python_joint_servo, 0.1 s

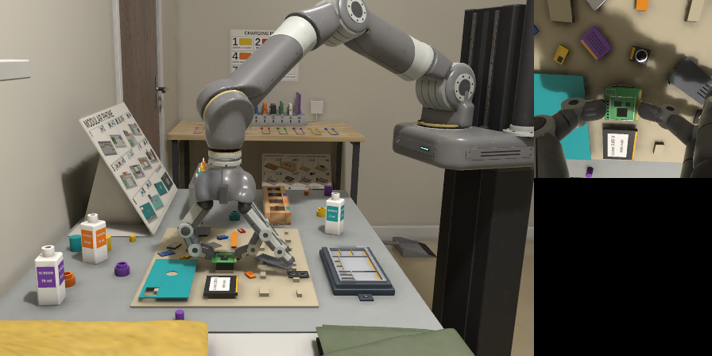R joints -12 62 21 64 -41 68 -149, 707 278 34, 0 0 -100, -97 26 0, 37, tips 0 -32 158, 30 114 166, 0 28 161, -30 118 163. Torso joints 728. Camera 914 1213 407, -29 -93 -23, -96 29 2
arm.servo_j([-0.209, 1.074, 0.375, 1.116, -0.717, 1.192, -2.602])
arm.gripper.move(0.037)
arm.move_thumb(0.000, -0.032, 0.158)
arm.move_index(0.030, 0.114, 0.166)
arm.move_middle(0.000, 0.028, 0.161)
arm.move_ring(-0.030, 0.118, 0.163)
torso.move(0.728)

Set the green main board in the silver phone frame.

arm.servo_j([-0.209, 1.065, 0.376, 1.112, -0.718, 1.209, -2.610])
arm.gripper.move(0.022)
arm.move_index(0.030, 0.120, 0.161)
arm.move_middle(0.000, 0.026, 0.160)
arm.move_ring(-0.030, 0.120, 0.162)
